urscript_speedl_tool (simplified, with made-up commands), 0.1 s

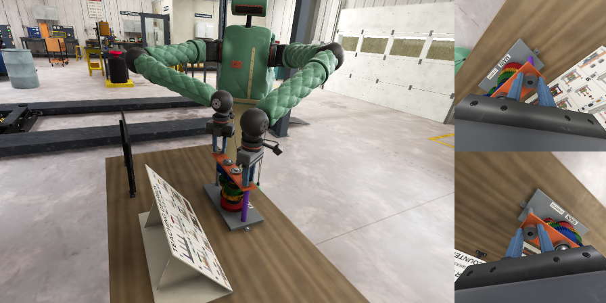R -7 444 938, 0 100 0, 96 0 -29, 29. L 98 445 710, 0 100 0, -53 0 -85, 28. Base. Camera 1395, 3 43 90, 100 -6 0

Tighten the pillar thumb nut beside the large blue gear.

right: speedl(in_tool([0.000, 0.000, 0.000, 0.00, 0.00, 2.00]), a=5)
right: rq_move(203)
left: speedl(in_tool([0.000, 0.000, 0.000, -0.01, 0.00, 2.01]), a=5)
left: rq_move(203)
set_base([0.000, 0.000, 0.00])
